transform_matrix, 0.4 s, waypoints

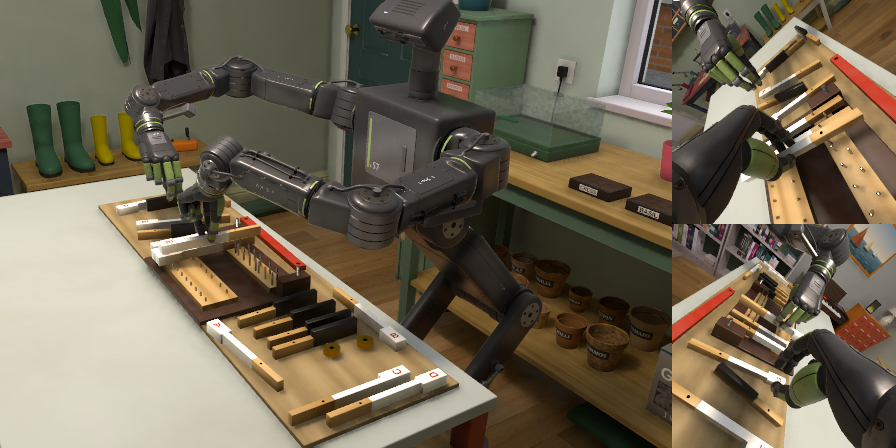R 498 -237 119, 1 20 -98, 11 97 20, 19, tips 15 30 124, 24 64 126, 6 63 125, -10 41 66, -22 39 59. L 493 -57 89, 0 -2 -100, -1 100 -2, 7, tips 15 -35 124, 24 -57 126, 6 -58 125, -10 -43 56, -22 -42 51. Base. Camera 1024 1142 675, -53 -75 -40, -83 56 4
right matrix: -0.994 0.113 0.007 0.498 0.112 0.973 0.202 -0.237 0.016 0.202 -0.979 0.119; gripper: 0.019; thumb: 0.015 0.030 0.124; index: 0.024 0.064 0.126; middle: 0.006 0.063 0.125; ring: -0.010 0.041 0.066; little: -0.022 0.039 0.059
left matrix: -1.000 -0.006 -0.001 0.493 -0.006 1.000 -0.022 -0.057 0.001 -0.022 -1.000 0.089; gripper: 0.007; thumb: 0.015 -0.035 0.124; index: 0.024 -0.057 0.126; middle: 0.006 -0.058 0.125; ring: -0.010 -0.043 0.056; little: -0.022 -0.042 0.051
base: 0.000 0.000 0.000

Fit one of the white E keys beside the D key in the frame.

right matrix: -0.994 0.114 0.007 0.498 0.113 0.973 0.203 -0.238 0.016 0.203 -0.979 0.118; thumb: 0.015 0.029 0.124; little: -0.021 0.039 0.059
left matrix: -1.000 -0.023 0.009 0.495 -0.023 0.999 -0.023 -0.055 -0.008 -0.023 -1.000 0.083; gripper: 0.000; thumb: 0.016 -0.049 0.120; index: 0.022 -0.050 0.124; middle: 0.005 -0.051 0.122; ring: -0.010 -0.042 0.056
